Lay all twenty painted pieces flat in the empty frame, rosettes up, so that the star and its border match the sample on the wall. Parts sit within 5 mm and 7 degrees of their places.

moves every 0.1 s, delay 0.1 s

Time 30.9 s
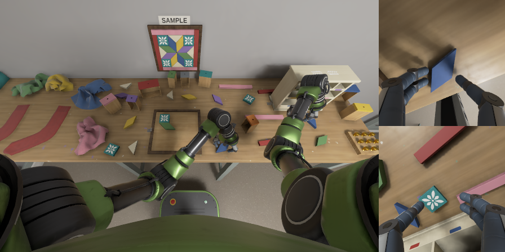C560 R652671360500600501408500540068t500457646i512542646m488542646e590635296 L547683320500600499584500445051t500535646i512467647m488467647e473651271 E500560

hold
hold
L499500499
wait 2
Rt500505500i500495500m500495500 Lt500495500i500505500m500505500
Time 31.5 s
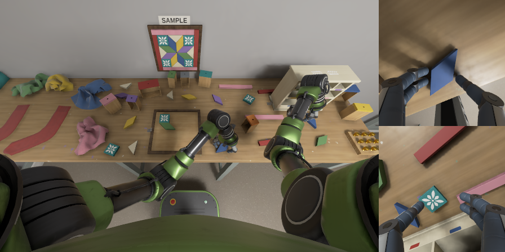C560 R652671360500600501408500540068t500457646i512542646m488542646e590635296 L547685320500600500584500445051t500535646i512467647m488467647e473651271 E500560

hold
Rt500505500i500495500m500495500 Lt500495500i500505500m500505500
Rt500505500i500495500m500495500 Lt500495500i500505500m500505500
Rt500503500i500498500m500498500 Lt500495500i500505500m500505500
Rt500506499i500495500m500495500 Lt500495500i500505500m500505500
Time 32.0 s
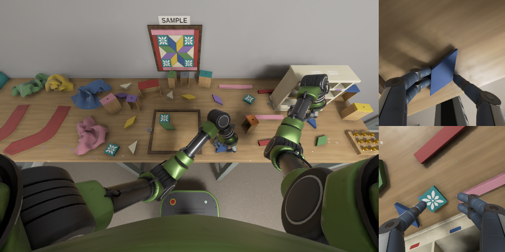C560 R652671360500600501408500540059t500462646i512537646m488538646e590635296 L547685320500600500584500445042t500530646i512471647m488471647e473651271 E500560

Rt500502500i500499500m500499500 Lt500498499i500501499m500501499
Rt500505499i500496500m500496500 Lt500494498i500504499m500504499
Rt500499500i500500501m500500501 Lt500490497i500507498m500507498
Ri500500501m500500501
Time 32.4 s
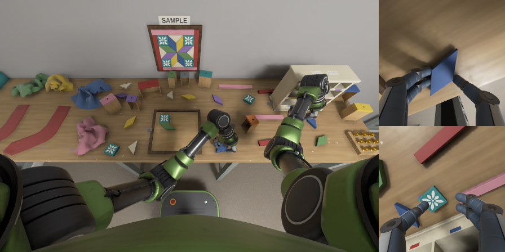C560 R652671360500600501408500540051t500466645i512534646m488534646e590635296 L547685320500600500584500445039t500529646i512473647m488473647e473651271 E500560

Ri500501500m500501500 Li500508498m500508498
Lt500491498
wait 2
R498495499
R497489499
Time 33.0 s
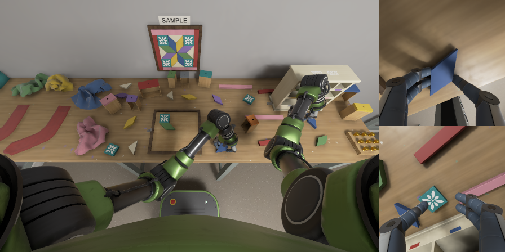C560 R652671360500600501408500540052t500465645i512534647m488534647e590635296 L547685320500600500584500445037t500527645i512473646m488473646e473651271 E500560

R489482498500499500500
R479476497500497500500 L499498499
R464474496500495500500 L499497499
R451473496500492500500 L499495499
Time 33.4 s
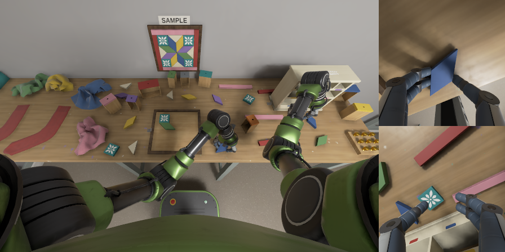C560 R648666360500600501408500538052t500465645i512534647m488534647e589636296 L547685320500600500584500445037t500527645i512473646m488473646e473651271 E500560

R440476498500490499500 L499492499
R435480502500488499500 L499488499
R433485507501486498500 L499484499
R433488512502484498500 L499480499
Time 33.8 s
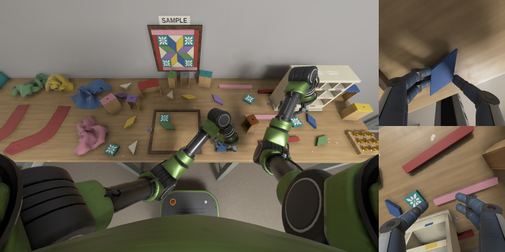C560 R630658360501600501404501527052t500465645i512534647m488534647e581641294 L547683320500600500584500445037t500527645i512473646m488473646e473651271 E500560

R434491518502484498500 L495479504499497500500
R435493523501484499500 L486480512498489501500
R438495529500485500500 L475483522498480503500
R440496534499486501500 L465485531497471505500
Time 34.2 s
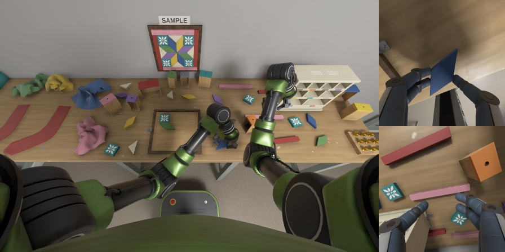C560 R608656367503600503401503510052t500465645i512534647m488534647e571643294 L545676323500600498587499451037t500527645i512473646m488473646e474650273 E500560

R443498538498488502500 L457486538497465506500
R446499542498489502500 L452486543497460508500
R450501545498489502500 L448486545497458509500
R453503549499489502500 L447486546498456510500
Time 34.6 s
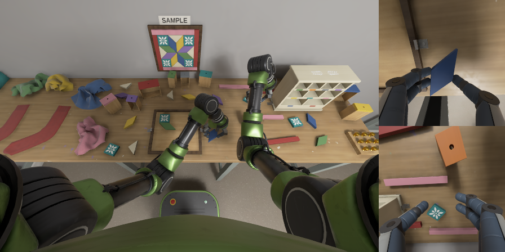C560 R590655379502600501400502495052t500465645i512534647m488534647e564640300 L532672335494600493599505488037t500527645i512473646m488473646e471650276 E500560

R456505551500490501500 L446487547499456511500
R458508553501491500500 L447487547500456511500
R463510550501492500500 L449488545500459511500
R469513545501494500500 L454489541501463511500
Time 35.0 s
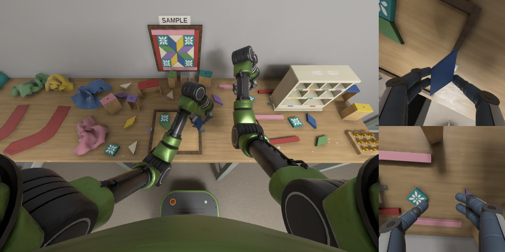C560 R578657394501600500401501485052t500465645i512534647m488534647e558631310 L516668349488598487594515531037t500527645i512473646m488473646e468648282 E500560

R478513535501495500500 L463491533501470510500
R486514523 L473493523501479508500
R493511512 L483495514501487505500
R497506504
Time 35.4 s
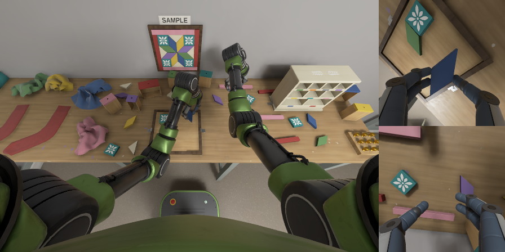C560 R569662408501600500402501479052t500465645i512534647m488534647e555622318 L502665361483597481572525565037t500527645i512473646m488473646e467645289 E500560

hold
hold
hold
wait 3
R501499498
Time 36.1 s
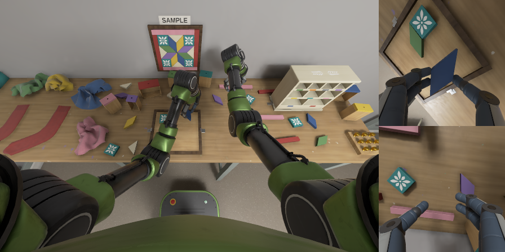C560 R569663409501600501402501479052t500465645i512534647m488534647e554621319 L501665363482597481569526567037t500527645i512473646m488473646e467644290 E500560

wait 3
R499499499
hold
B500501500
B499510500
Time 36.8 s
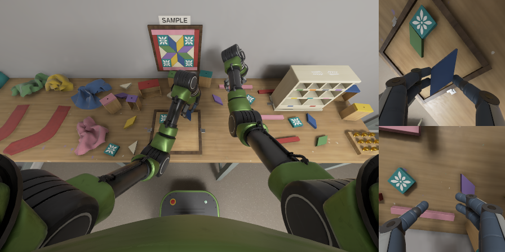C560 R569663409501600501402501479052t500465645i512534647m488534647e554621319 L501665363482597481570526567037t500527645i512473646m488473646e467644290 E500560

B499525500
R497498498500500500500 B498540500
B498546500
B497543500
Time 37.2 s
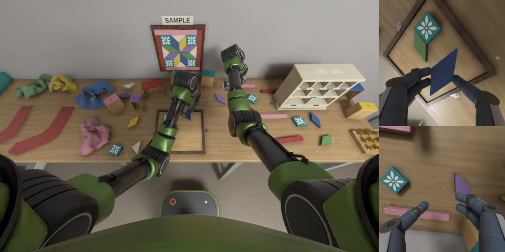C560 R567664409500600501402500479052t500465645i512534647m488534647e551621319 L499664363481596482569526567037t500527645i512473646m488473646e464644290 E500560

R500499499 B498530500
hold
hold
hold
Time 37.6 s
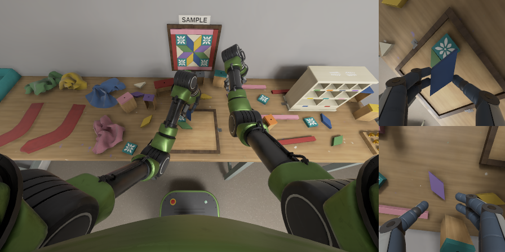C560 R571663409501600501402502479052t500465645i512534647m488534647e559621319 L503664363483597481570525567037t500527645i512473646m488473646e471644290 E500560

hold
hold
hold
hold
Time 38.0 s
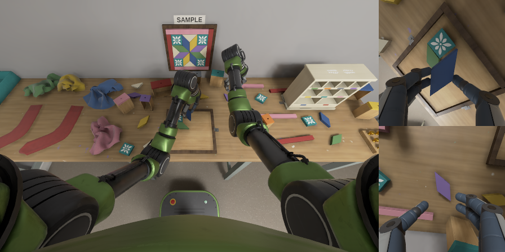C560 R568664409500600501402500479052t500465645i512534647m488534647e552621319 L500665362481597481569526567037t500527645i512473646m488473646e465644290 E500560

hold
hold
hold
hold
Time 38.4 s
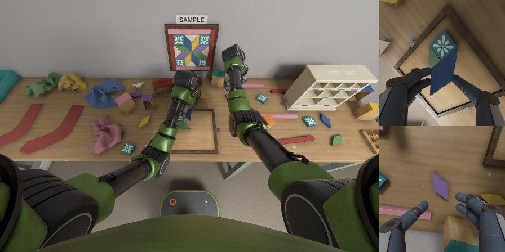C560 R569664409500600501402500479052t500465645i512534647m488534647e555621319 L501665363482597481570526567037t500527645i512473646m488473646e467644290 E500560

hold
hold
R500505498 L500504499
R501513498 L501510498
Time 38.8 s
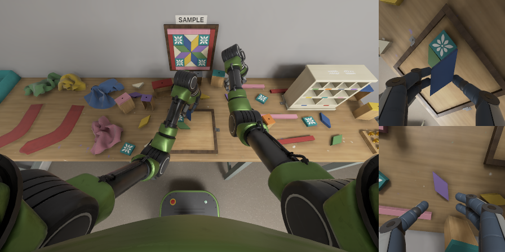C560 R569663409500600501402500479052t500465645i512534647m488534647e554621319 L501665363482597481570526567037t500527645i512473646m488473646e467644290 E500560

R502526497 L502521498
R502535497 L502529498501499501500
R501536497 L501530498
R500528498500500500500 L501525498
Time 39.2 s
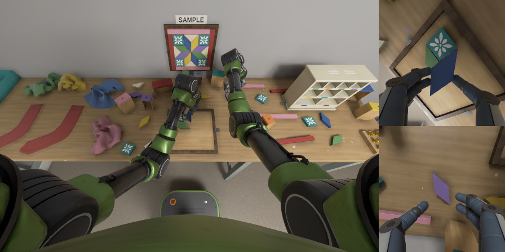C560 R569670408500600500402500479052t500465645i512534647m488534647e555622318 L501670362482597482569526567037t500527645i512473646m488473646e466645288 E500560

R500517498 L500515499
L500508499
R500503499
hold
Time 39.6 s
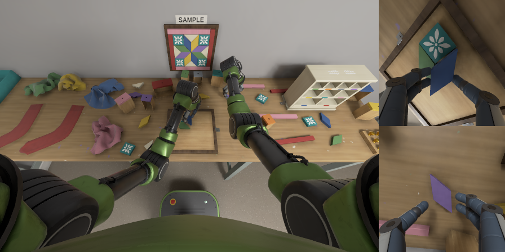C560 R570678408500600500402500479052t500465645i512534647m488534647e555623317 L502677362481597482569526568037t500527645i512473646m488473646e466647286 E500560

R499499499
hold
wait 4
L501499499
hold
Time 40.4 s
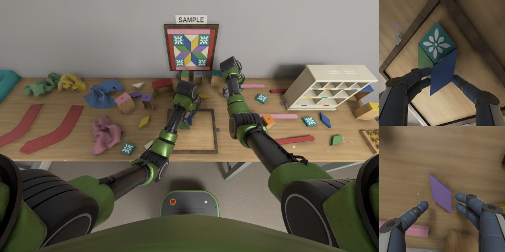C560 R570679408500600500402500479052t500465645i512534647m488534647e555623317 L502677362481597482569526568037t500527645i512473646m488473646e466647286 E500560

hold
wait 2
R500500499 L499500499
R500502499 L500501499500500499500
R500505498 L500503499
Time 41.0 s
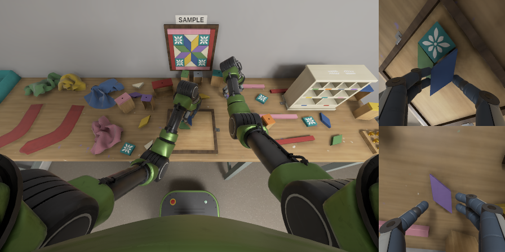C560 R570679408500600500402500479052t500465645i512534647m488534647e555623317 L502677362481597482569526568037t500527645i512473646m488473646e466647286 E500560

R499506498499501500500 L500504499
R499506498 L500505499
R499505499 L499506499
R499505498 L499507499
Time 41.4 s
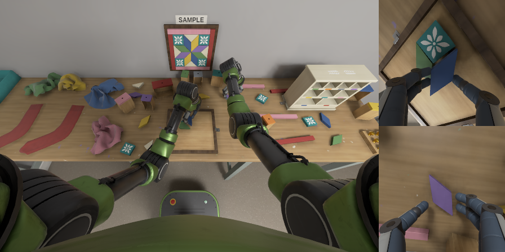C560 R570681408500600499402500479052t500465645i512534647m488534647e555622318 L502678362482597482569525568037t500527645i512473646m488473646e466647286 E500560

R499506498 L499507499
R500506498 L499506499
R500506499 L499504499
R500506499 L498503499
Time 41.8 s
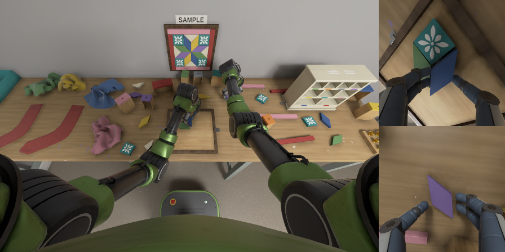C560 R570683408500600499402500480052t500465645i512534647m488534647e555622318 L502681362482597482569526568037t500527645i512473646m488473646e465647285 E500560

R500505499 L497501499
R499503498
hold
hold
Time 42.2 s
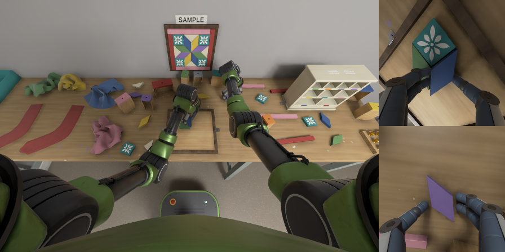C560 R570685408500600499402500479052t500465645i512534647m488534647e555622318 L502682362482597482569526568037t500527645i512473646m488473646e465648285 E500560

hold
Rt500504500i500496500m500496500 Lt500494499i500507499m500506499
Ri500495500m500495500 L500499499t500498500i500502500m500502500
Rt500504500i500495500m500495500 Lt500501500i500499500m500499500
Rt500504500i500495500m500495500 Lt500502500i500498500m500498500
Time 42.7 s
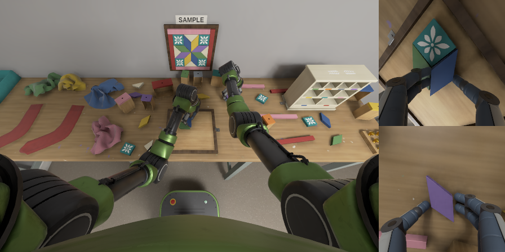C560 R570685408500600499402500479046t500468645i512531647m488531647e555622318 L502682362482597482569525568038t500528645i512473647m488473647e465648285 E500560

Rt500504500i500495500m500495500 Lt500503500i500496500m500496500
Rt500504500i500495500m500495500 Lt500504500i500496500m500496500
Rt500499500i500495500m500495500
Rt500503499i500498499m500498499
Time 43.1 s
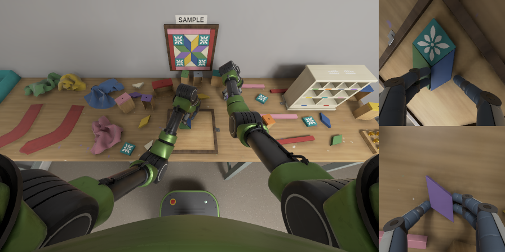C560 R570685408500600499402500479039t500471645i512527647m488527647e555622318 L502682362482597482569525568045t500532645i512469647m488469647e465648285 E500560

Rt500507498i500496498m500496498
Rt500512497i500494498m500494498 Lt500501500i500499500m500499500
hold
Rt500509498 L498499498
Ri500493498 L497499496
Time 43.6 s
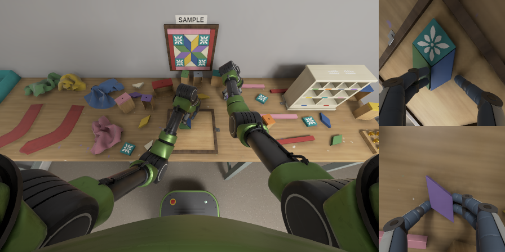C560 R570685408500600499402500479037t500472645i512526646m488527646e555622318 L502682362482597482569525568048t500533645i512468647m488468647e465648285 E500560

Rm500493498 L496499496
L496499496
L497499497
L498498498
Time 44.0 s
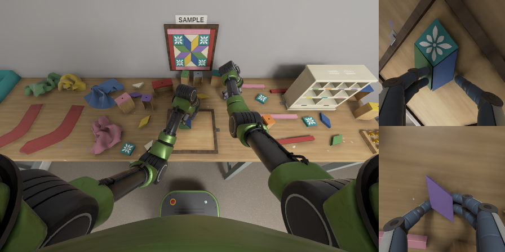C560 R570685408500600499402500479037t500472645i512526646m488527646e555622318 L501682362482597482569525568049t500533645i512468647m488468647e465648284 E500560

R500498499 L500494499
R500497499 L500489499
R500495499 L501483500
R500493498 L500479500500502499500
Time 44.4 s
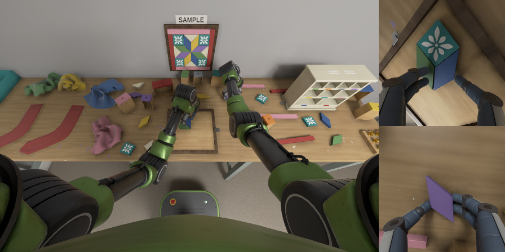C560 R570685408500600499402500479037t500472645i512526646m488527646e555622318 L501680361482597482569525568049t500533645i512468647m488468647e465648284 E500560

R500490498 L496479500499509498500
R499487498 L490482500498518496500
R499482499 L484487499496529494500
R499479499 L480491499495538492500
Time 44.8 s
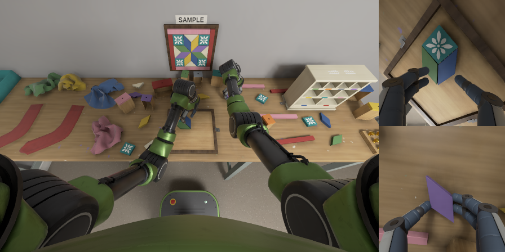C560 R570682408500600499402500480037t500472645i512526646m488527646e555622318 L500674362482597483575525562049t500533645i512468647m488468647e464647286 E500560

R499483499 L477493499494545490500
L475494499497549488500
L472495499507546484500
L469496498519542479500
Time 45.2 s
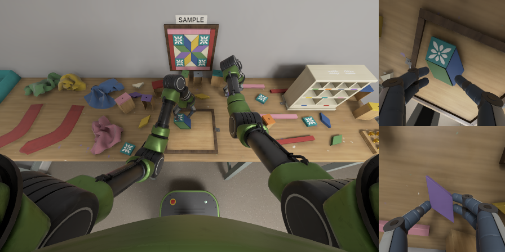C560 R570677408500600499402500479037t500472645i512526646m488527646e555622318 L493672361484598485596518520049t500533645i512468647m488468647e461646289 E500560

L467497497528537479500
L466497495533535482500
L468498496537533491500
L471499496538532500500
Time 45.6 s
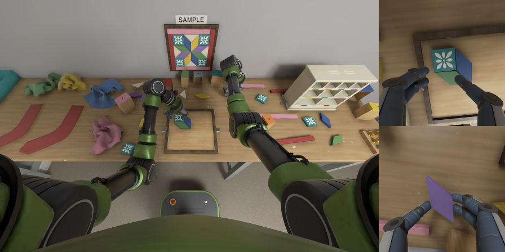C560 R570677408500600499402500479037t500472645i512526646m488527646e555622318 L483671362506599514597498476049t500533645i512468647m488468647e452651280 E500560

L475500498538531510500
R500499498 L478501499536530518500
R499496496501499500500 L478501501533530525500
R498494493 L478500503529529529500
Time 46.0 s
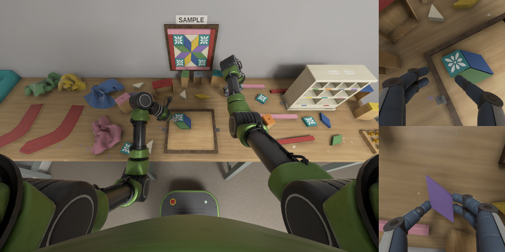C560 R570677408500600499402500480037t500472645i512526646m488527646e555622318 L475670362513588546585514449049t500533645i512468647m488468647e448656266 E500560

L484499503520521523500
R498496496500499500500
hold
L499499500
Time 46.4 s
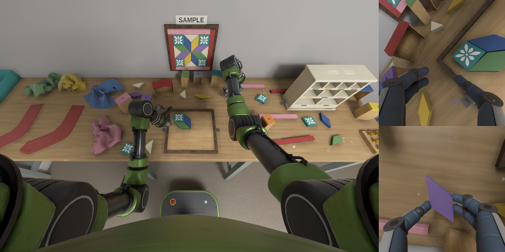C560 R569676407500600500402500479037t500472645i512526646m488527646e555625317 L468670364508573568558552437049t500533645i512468647m488468647e448658259 E500560

hold
hold
hold
hold
R501499498
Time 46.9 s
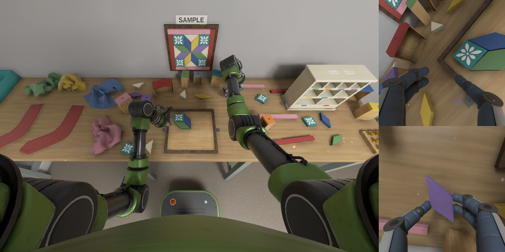C560 R569676407500600500402500478037t500472645i512526646m488527646e555624316 L468670364507572569556554437049t500533645i512468647m488468647e448658259 E500560

hold
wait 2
R495498489501498500500 L491499501506510513500
R490496478501495500500 L484499502512520525500
R482496465502492500500 L487500498515529534500
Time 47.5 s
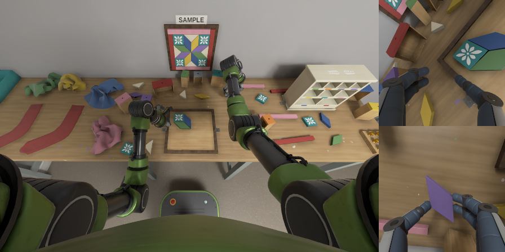C560 R569676406500600500403500478037t500472645i512526646m488527646e555625316 L467670364507571570553556437049t500533645i512468647m488468647e448658258 E500560

R477495456502490499500 L498501491513534536500
R473496451502488499500 L516502488509537535500
R471496450502486499500 L526502490506539535500
R469497450502485500500 L518502496503537536500
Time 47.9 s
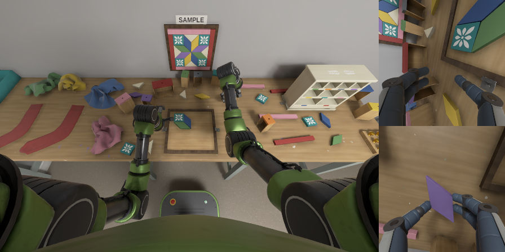C560 R563675396501600502405501469037t500472645i512526646m488527646e552638302 L465670364507563577511577437049t500533645i512468647m488468647e448658253 E500560

R468498451503484500500 L501501501500535539500
R466498451503483500500 L485499502497532542500
R464498452503483499500 L476499501494530543500
R462497453503481499500 L474498499489529542500
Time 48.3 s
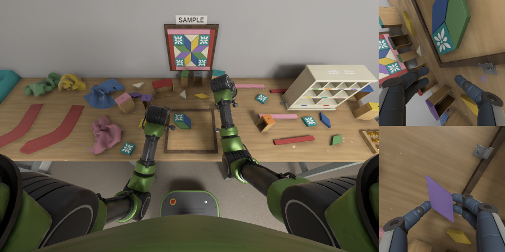C560 R552674378500600506413503451037t500472645i512526646m488527646e550649286 L468671363512566574447568449049t500533645i512468647m488468647e450658255 E500560

R460498455503480498500 L475498499484529541500
R459498457503479498500 L477498500479529538500
R457499459503478498500 L479500501474528535500
R455499462503477498500 L477500502469528529500
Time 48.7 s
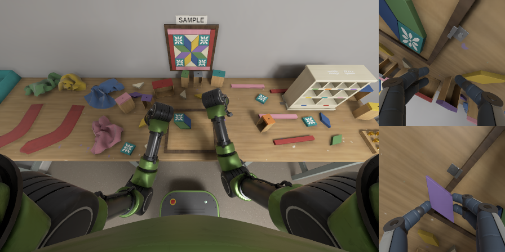C560 R541673365501600510424507436037t500472645i512526646m488527646e549654271 L461671363503577563412533465049t500533645i512468647m488468647e452657260 E500560

R453499465503475497500 L474501502465528522500
R451499468503474497500 L470502503462529512500
R450499471503474497500 L468503503462530504500
R448499475503474496500 L468504502468535499500
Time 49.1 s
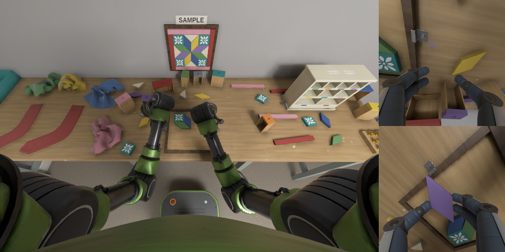C560 R523673352501599514447513416037t500472645i512526646m488527646e549657260 L452672363492595529400493496049t500533645i512468647m488468647e454655271 E500560

R447500479504474496500 L469505501476541497500
R446501483504474496500 L471506500486545497500
R448502487504476496500 L474506499495547498500
R453504492503479497500 L478508499500544498500
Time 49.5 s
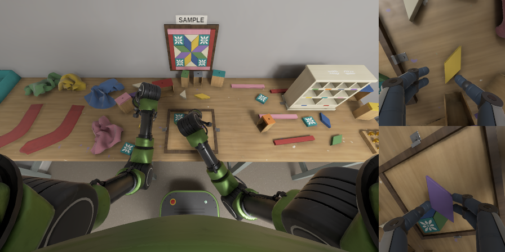C560 R506673345501598518475518405037t500472645i512526646m488527646e549658255 L442674363499600499408499540049t500533645i512468647m488468647e450653278 E500560

R461506495502483497500 L482509499502538499500
R473508497501488498500 L487510499502529499500
R484510499501493499500 L491509499502520499500
R493508499 L495508499501512499500
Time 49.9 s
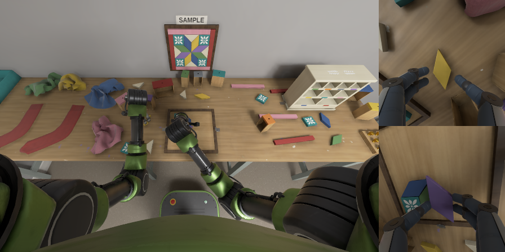C560 R493674343501598521494521402037t500472645i512526646m488527646e546657256 L436677364500600499432501574049t500533645i512468647m488468647e447655272 E500560

R498505499
L500502499
hold
hold
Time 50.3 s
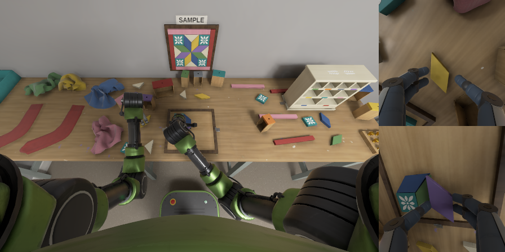C560 R490677343501598522499522402037t500472645i512526646m488527646e546657256 L434679364501600500444501583049t500533645i512468647m488468647e446655269 E500560

hold
hold
hold
L501499499
R501500500 L502499499
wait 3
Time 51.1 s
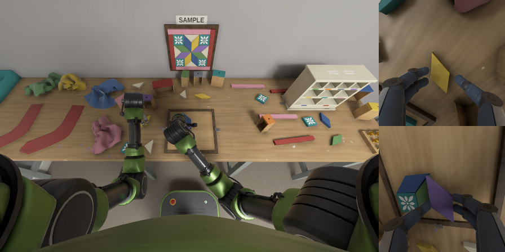C560 R490677343501598522499522402037t500472645i512526646m488527646e546657256 L434679364501600500443501582049t500533645i512468647m488468647e446656269 E500560

hold
R501500500 L501501499
R502502500501500500500 L501504498501500501500
R502504500 L502506497
R502506500 L502506497
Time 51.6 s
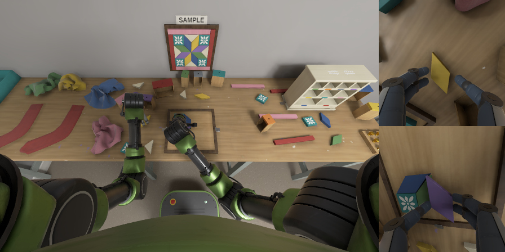C560 R491678344501597522499522403037t500472645i512526646m488527646e546657256 L434680364501600500443500582049t500533645i512468647m488468647e446656269 E500560

R501506499 L502506497500501501500
R501507499 L502506498
R500507499 L501506499
R500507499 L501506499
